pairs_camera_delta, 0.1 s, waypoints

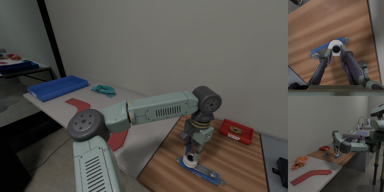R 194 228 520, 0 89 46, -51 -39 76, 25. Base. Camera 524, 0 -89 -46

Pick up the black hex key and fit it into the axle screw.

position x=+0 y=-2 z=-1 rotation rx=-0.1 ry=-30.2 rz=-15.6 | base forward=+0 left=+0 turn_left=+0.0
